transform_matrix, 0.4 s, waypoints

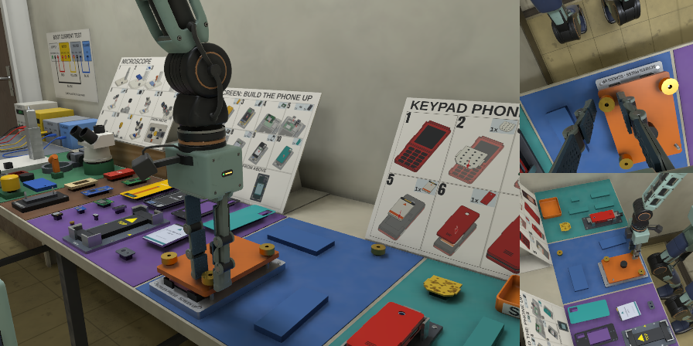R 377 -23 62, 0 0 -100, 3 100 0, 39. Base. Camera 11 -464 366, 71 65 -27, 67 -74 -3
matrix: -0.999 0.034 -0.001 0.377 0.034 0.999 -0.002 -0.023 0.001 -0.002 -1.000 0.062; gripper: 0.039
base: 0.000 0.000 0.000

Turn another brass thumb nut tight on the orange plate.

matrix: -0.752 0.659 0.000 0.377 0.659 0.752 0.002 -0.023 0.001 0.001 -1.000 0.062; gripper: 0.000
